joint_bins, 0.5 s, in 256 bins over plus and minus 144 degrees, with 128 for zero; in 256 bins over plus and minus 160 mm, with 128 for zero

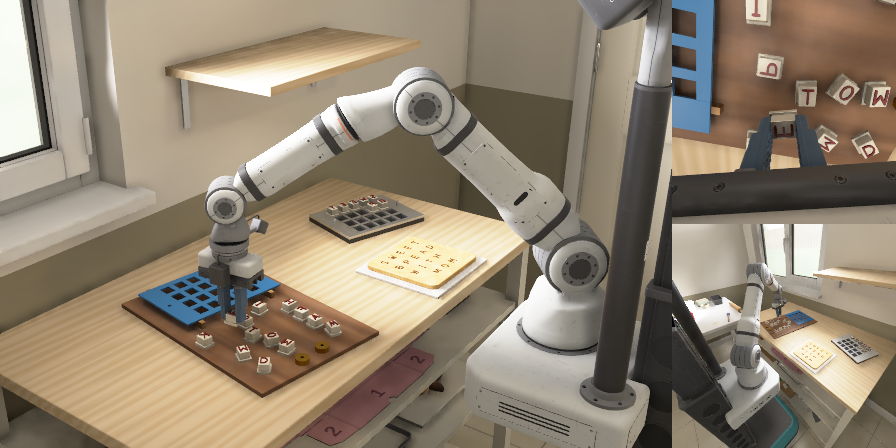R joints -36 39 84 0 57 120, 552 363 67, 0 0 -100, -99 -11 0, 22. Torso joints 405. Base. Camera -370 1370 834, 52 -76 -40, -82 -57 0

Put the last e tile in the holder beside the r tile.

138 123 135 128 126 91 0 128 128 128 128
